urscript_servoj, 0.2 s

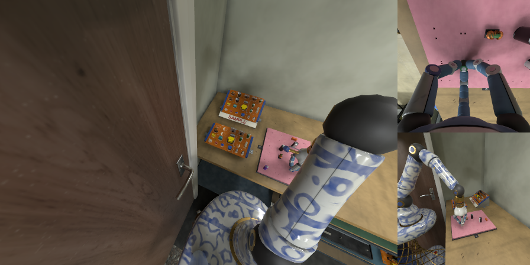R joints -7 28 -30 117 22 41 -7, 443 -124 27, -1 1 -100, 87 -50 -1, 11, tips 0 -13 147, 12 7 147, -12 8 147. Torso joints 537. Base. Camera 6 183 677, 53 25 -81, 43 -90 0
servoj([-0.1168, 0.4970, -0.5204, 2.0349, 0.3759, 0.7140, -0.1179])
rq_move(235)
set_thumb([0.000, -0.013, 0.147])
set_index([0.012, 0.007, 0.147])
set_middle([-0.012, 0.008, 0.147])
set_torso([0.537])
set_base([0.000, 0.000, 0.0000])

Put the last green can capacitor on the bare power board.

servoj([-0.1448, 0.4592, -0.5409, 2.0302, 0.3460, 0.7517, -0.0845])
rq_move(255)
set_thumb([0.000, -0.006, 0.144])
set_index([0.005, 0.002, 0.143])
set_middle([-0.004, 0.003, 0.143])
set_base([0.000, 0.000, 0.0001])
